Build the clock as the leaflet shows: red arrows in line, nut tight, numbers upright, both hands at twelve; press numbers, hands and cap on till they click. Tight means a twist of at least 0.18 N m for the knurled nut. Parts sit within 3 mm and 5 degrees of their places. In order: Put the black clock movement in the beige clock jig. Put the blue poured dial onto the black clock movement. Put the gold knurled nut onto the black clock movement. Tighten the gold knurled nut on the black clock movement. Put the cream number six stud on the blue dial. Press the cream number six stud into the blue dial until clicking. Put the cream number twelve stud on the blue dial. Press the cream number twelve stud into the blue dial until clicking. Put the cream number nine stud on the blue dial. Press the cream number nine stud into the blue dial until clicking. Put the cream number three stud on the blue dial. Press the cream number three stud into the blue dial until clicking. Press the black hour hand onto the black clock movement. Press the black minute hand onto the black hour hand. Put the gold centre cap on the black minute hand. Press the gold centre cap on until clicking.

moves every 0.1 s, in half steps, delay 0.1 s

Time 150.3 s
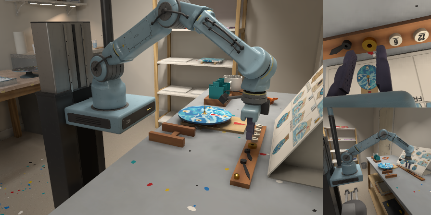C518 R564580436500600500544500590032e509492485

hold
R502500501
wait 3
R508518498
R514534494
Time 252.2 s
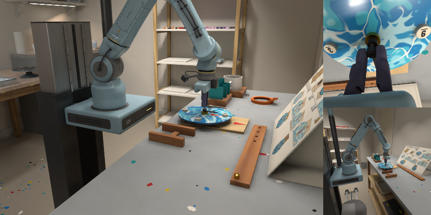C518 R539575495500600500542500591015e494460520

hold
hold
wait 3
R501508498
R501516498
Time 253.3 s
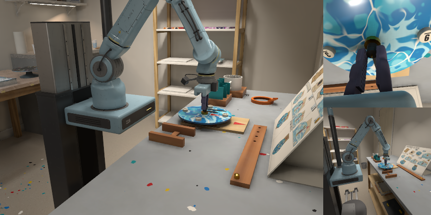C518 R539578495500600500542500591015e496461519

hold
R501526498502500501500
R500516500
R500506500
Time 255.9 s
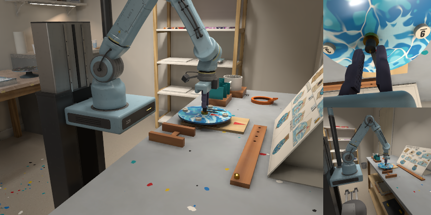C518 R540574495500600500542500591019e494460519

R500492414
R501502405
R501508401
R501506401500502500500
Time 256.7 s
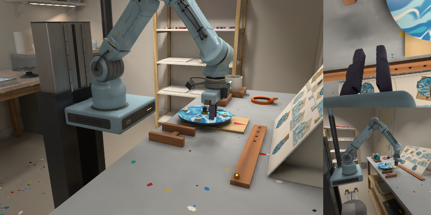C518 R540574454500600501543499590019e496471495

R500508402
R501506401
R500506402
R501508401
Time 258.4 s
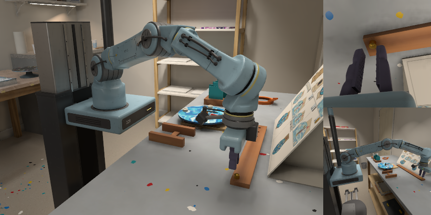C518 R541580394500600501543499590019e497512461

R515534492
R513536493
R504524497
R498514499
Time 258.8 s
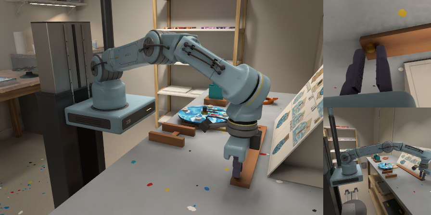C518 R544586393500600501543499590019e499519459

R497508496
R499504497
hold
hold
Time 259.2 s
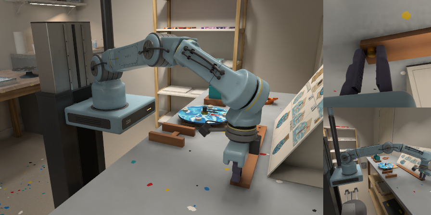C518 R543588393500600501543499590019e499520459

R500500500500500500481
hold
hold
hold
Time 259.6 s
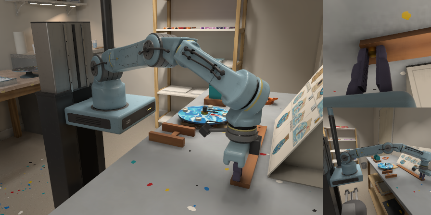C518 R543588393500600501543499590013e499520459

hold
hold
R500496500
R500482500
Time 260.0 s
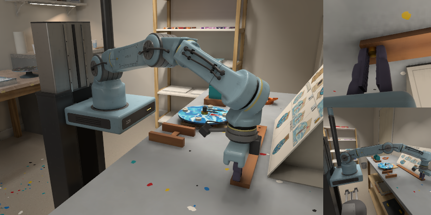C518 R543587393500600501543499590012e499520459

R500468504
R499464527
R498468551
R498474572
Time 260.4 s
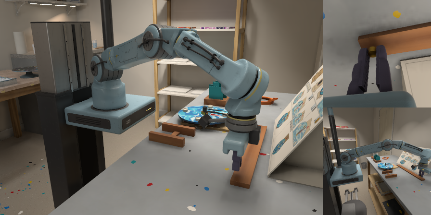C518 R543581399500600501543499590012e498508463

R498484585
R498490594
R498490598
R497490600
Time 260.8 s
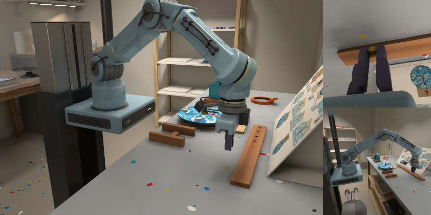C518 R542578418500600501544499590012e498489475

R496490602e504436565
R496490602500498500500
R498490601
R497490603
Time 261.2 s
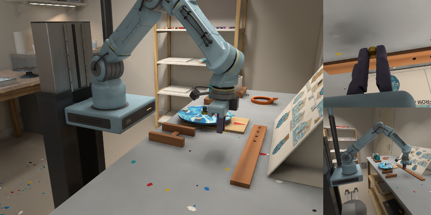C518 R541575441500600500543500590012e498475490

R497490600
R497492600
R498490601
R498490601
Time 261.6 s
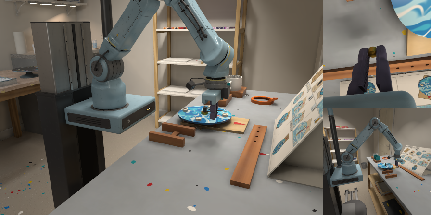C518 R540573463500600500543500590012e496466503

R497490603
R498490601
R498490601502498501500
R497498587
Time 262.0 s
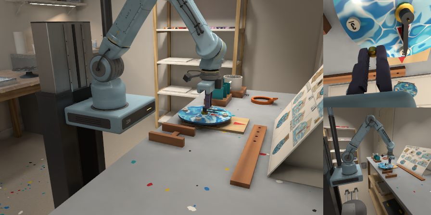C518 R540571486500600500542500591012e493460516

R498510563
R499516536500500500500
R500510513
hold
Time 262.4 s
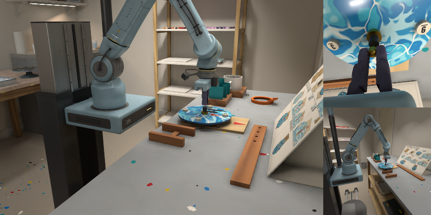C518 R539573495500600500542500591012e493459520

R500500500
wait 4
R501502498
R501504498
R500508500
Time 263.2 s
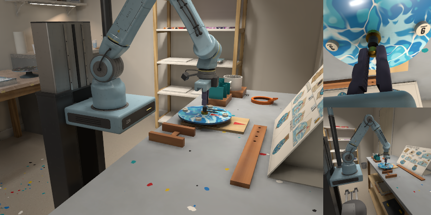C518 R539574495500600501542500591012e494459520

R500510500
hold
hold
hold
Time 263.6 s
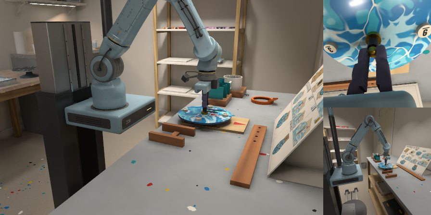C518 R539575495500600501542500591012e495460519

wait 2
R500504500
R500506500500500500510
R500504500500500500507
hold
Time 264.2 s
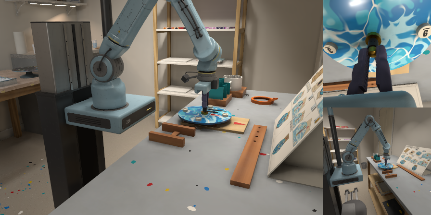C518 R539575495500600500542500591012e495460519

hold
hold
hold
R500498500
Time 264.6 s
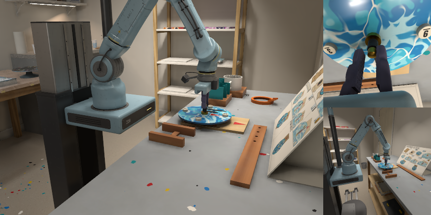C518 R539576495500600500542500591019e495460519

R501484503
R502472501
R496478491
R490494481
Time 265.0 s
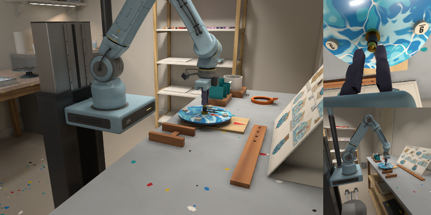C518 R539572494500600500542500591019e493459520

R492502485
R497506496
R500514500
R500518500
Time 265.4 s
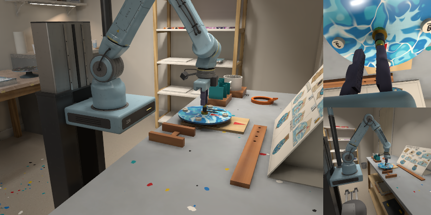C518 R538573493500600501542500591019e493459518

R500524500
R500532500
hold
hold
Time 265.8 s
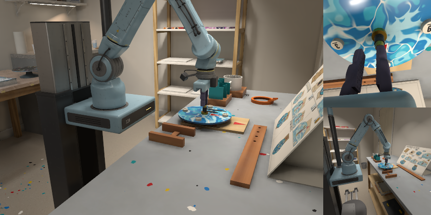C518 R538573493501600501542499591019e493459518

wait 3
R499518497
R498502499499500502540
R498474499499500502540
R495442502499500502540
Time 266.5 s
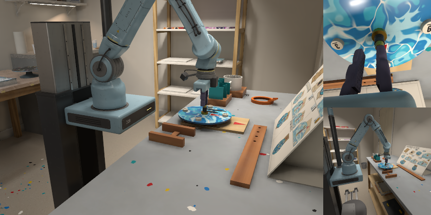C518 R538572493500600501542499591023e491458519

R484420509500500500540
R475418514500500500532
R470432514
R476452512
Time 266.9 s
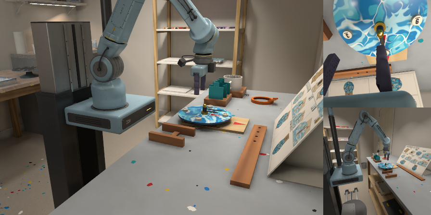C518 R534556495500600501542500591072e478450524

R486476506
hold
hold
hold
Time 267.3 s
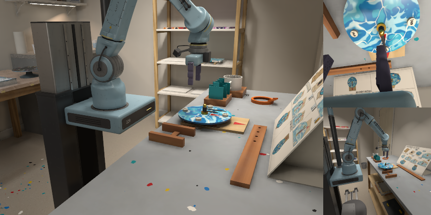C518 R531551496499600501542500591072e475449526

hold
hold
hold
hold
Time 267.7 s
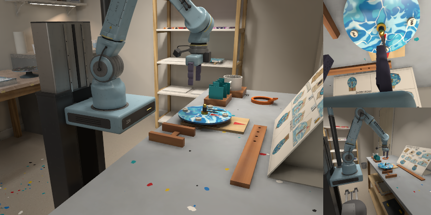C518 R531551496499600501542500591072e475449525

hold
hold
hold
hold
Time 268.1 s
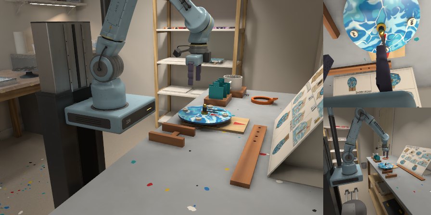C518 R531551496499600501542500591072e475449525

done
